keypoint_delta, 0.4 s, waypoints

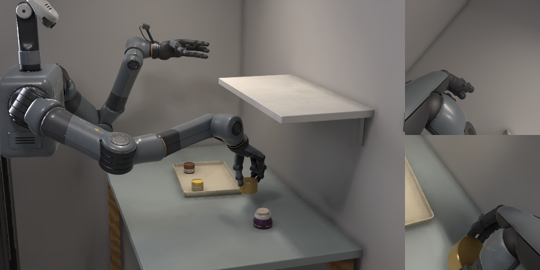R 144 657 1754, 0 100 0, 77 0 64, 47, tips 15 16 124, 26 79 125, 6 81 124, -13 42 57. L -22 301 2104, 82 11 -56, -57 5 -82, 96, tips 17 13 122, 29 -106 124, 6 -107 125, -18 -107 121. Camera 754, 0 28 96, 100 0 0

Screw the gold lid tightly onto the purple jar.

R533495415512500507488500490t510555474i497470491m500469489r500500500 L500500500500500500500500500
